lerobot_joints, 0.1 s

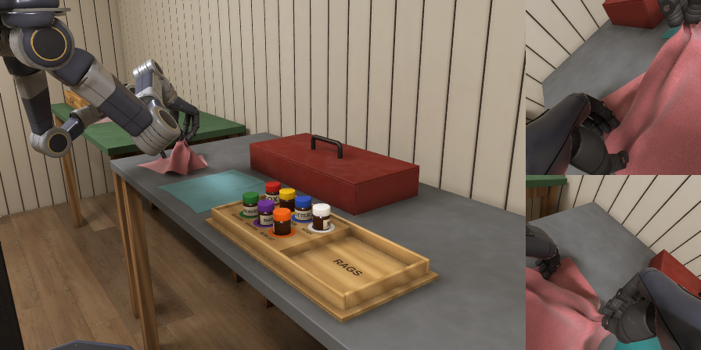R joints -5 47 -59 84 11 -84 59, 500 103 120, 0 8 -100, 99 13 1, 0, tips 16 37 125, 21 50 126, 4 50 125, -13 47 122, -27 49 109. L joints 25 14 -8 90 25 -74 -31, 508 254 25, -1 -8 -100, -96 27 -1, 36, tips 15 -22 125, 21 -73 125, 3 -72 125, -13 -73 122, -28 -75 109. Torso joints 615. Base. Camera -86 -1291 474, 50 80 -32, 84 -54 -4
{"right_j1.pos": -4.6, "right_j2.pos": 46.8, "right_j3.pos": -59.3, "right_j4.pos": 83.5, "right_j5.pos": 10.6, "right_j6.pos": -83.8, "right_j7.pos": 59.2, "right_grip.pos": 0, "right_thumb_x.pos": 15.6, "right_thumb_y.pos": 36.6, "right_thumb_z.pos": 124.5, "right_index_x.pos": 21.2, "right_index_y.pos": 50.1, "right_index_z.pos": 125.6, "right_middle_x.pos": 3.9, "right_middle_y.pos": 49.8, "right_middle_z.pos": 125.3, "right_ring_x.pos": -12.7, "right_ring_y.pos": 46.8, "right_ring_z.pos": 122.1, "right_little_x.pos": -27.2, "right_little_y.pos": 49.0, "right_little_z.pos": 108.7, "left_j1.pos": 24.7, "left_j2.pos": 14.1, "left_j3.pos": -8.1, "left_j4.pos": 89.9, "left_j5.pos": 25.3, "left_j6.pos": -73.7, "left_j7.pos": -31.1, "left_grip.pos": 37, "left_thumb_x.pos": 15.1, "left_thumb_y.pos": -22.0, "left_thumb_z.pos": 124.5, "left_index_x.pos": 20.9, "left_index_y.pos": -72.6, "left_index_z.pos": 125.1, "left_middle_x.pos": 3.5, "left_middle_y.pos": -72.5, "left_middle_z.pos": 125.1, "left_ring_x.pos": -12.9, "left_ring_y.pos": -73.2, "left_ring_z.pos": 121.9, "left_little_x.pos": -27.9, "left_little_y.pos": -75.0, "left_little_z.pos": 109.1, "t1.pos": 615.0, "forward.pos": 0.0, "left.pos": 0.0, "turn_left.pos": 0.0}

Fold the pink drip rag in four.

{"right_j1.pos": -4.6, "right_j2.pos": 46.8, "right_j3.pos": -59.3, "right_j4.pos": 83.5, "right_j5.pos": 10.6, "right_j6.pos": -83.8, "right_j7.pos": 59.2, "right_grip.pos": 0, "right_thumb_x.pos": 16.6, "right_thumb_y.pos": 55.5, "right_thumb_z.pos": 117.6, "right_index_x.pos": 19.8, "right_index_y.pos": 40.4, "right_index_z.pos": 121.7, "right_middle_x.pos": 4.1, "right_middle_y.pos": 45.0, "right_middle_z.pos": 122.5, "right_ring_x.pos": -12.7, "right_ring_y.pos": 47.7, "right_ring_z.pos": 122.0, "right_little_x.pos": -27.1, "right_little_y.pos": 49.4, "right_little_z.pos": 109.2, "left_j1.pos": 24.6, "left_j2.pos": 13.9, "left_j3.pos": -8.1, "left_j4.pos": 89.2, "left_j5.pos": 25.3, "left_j6.pos": -72.8, "left_j7.pos": -31.4, "left_grip.pos": 38, "left_thumb_x.pos": 15.0, "left_thumb_y.pos": -21.6, "left_thumb_z.pos": 124.6, "left_index_x.pos": 20.9, "left_index_y.pos": -72.8, "left_index_z.pos": 125.0, "left_middle_x.pos": 3.4, "left_middle_y.pos": -72.6, "left_middle_z.pos": 125.0, "left_ring_x.pos": -12.9, "left_ring_y.pos": -73.7, "left_ring_z.pos": 121.9, "left_little_x.pos": -27.8, "left_little_y.pos": -75.0, "left_little_z.pos": 109.1, "t1.pos": 615.0, "forward.pos": 0.0, "left.pos": 0.0, "turn_left.pos": 0.0}
